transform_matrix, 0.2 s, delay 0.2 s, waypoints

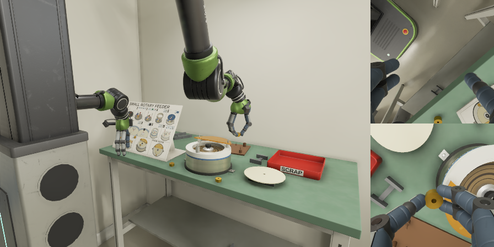R 647 -126 165, -5 3 -100, -73 68 5, 14, tips 0 -16 145, 12 14 146, -12 15 146. L 328 274 102, 0 0 -100, 81 59 0, 88, tips 0 53 146, 12 -52 147, -12 -52 147. Base. Camera -274 -501 409, 79 58 -20, 59 -81 -1
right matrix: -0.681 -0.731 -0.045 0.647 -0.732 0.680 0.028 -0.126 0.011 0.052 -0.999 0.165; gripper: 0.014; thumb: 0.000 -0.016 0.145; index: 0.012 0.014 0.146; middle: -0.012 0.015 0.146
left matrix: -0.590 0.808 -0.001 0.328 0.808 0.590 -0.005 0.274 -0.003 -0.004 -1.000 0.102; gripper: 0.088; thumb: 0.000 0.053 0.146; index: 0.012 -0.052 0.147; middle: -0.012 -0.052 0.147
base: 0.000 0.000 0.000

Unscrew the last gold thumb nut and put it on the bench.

right matrix: -0.437 -0.898 -0.045 0.659 -0.899 0.437 0.009 -0.153 0.011 0.044 -0.999 0.140; gripper: 0.000; thumb: 0.000 -0.006 0.141; index: 0.012 0.007 0.144; middle: -0.012 0.007 0.143
left matrix: -0.590 0.808 -0.001 0.329 0.808 0.590 -0.004 0.274 -0.003 -0.003 -1.000 0.102; gripper: 0.089; thumb: 0.000 0.054 0.146; middle: -0.012 -0.052 0.146
